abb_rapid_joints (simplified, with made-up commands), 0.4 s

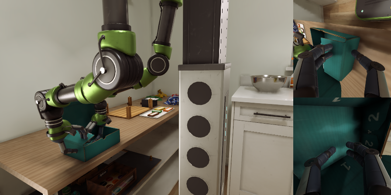R joints -20 4 67 -4 -73 -64, 443 -19 34, 6 59 -81, 7 80 59, 25, tips 0 -25 147, 12 18 146, -12 18 147. L joints -3 -8 87 3 -79 -91, 387 102 80, -5 -68 -73, 5 73 -68, 47, tips 0 32 146, 12 -32 146, -12 -32 147. Torso joints 790. Base. Camera -219 609 407, 46 -87 -18, -88 -47 -3
T_ROB_R: MoveAbsJ [-19.7,4.0,67.4,-3.7,-72.6,-63.5], v10, fine, tool0;
T_ROB_R: g_MoveTo 25.1;
T_ROB_R: Set_thumb [0.0,-24.5,147.1];
T_ROB_R: Set_index [11.5,17.9,146.2];
T_ROB_R: Set_middle [-11.5,17.6,146.5];
T_ROB_L: MoveAbsJ [-3.4,-7.8,86.7,3.1,-79.0,-91.1], v10, fine, tool0;
T_ROB_L: g_MoveTo 47.0;
T_ROB_L: Set_thumb [0.0,32.4,145.6];
T_ROB_L: Set_index [11.5,-31.7,146.2];
T_ROB_L: Set_middle [-11.5,-31.8,146.6];
Set_torso [789.7];
Set_base [0.0,0.0,0.0];

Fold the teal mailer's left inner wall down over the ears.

T_ROB_R: MoveAbsJ [-19.8,4.1,66.3,-3.5,-71.8,-63.6], v20, fine, tool0;
T_ROB_R: g_MoveTo 32.9;
T_ROB_R: Set_thumb [0.0,-31.6,148.5];
T_ROB_R: Set_index [11.5,17.2,145.9];
T_ROB_R: Set_middle [-11.5,17.9,146.6];
T_ROB_L: MoveAbsJ [-17.2,-6.9,87.6,-14.8,-84.6,-74.9], v200, fine, tool0;
T_ROB_L: g_MoveTo 36.8;
T_ROB_L: Set_thumb [0.0,25.9,144.1];
T_ROB_L: Set_index [11.5,-27.3,146.2];
T_ROB_L: Set_middle [-11.5,-27.2,146.2];
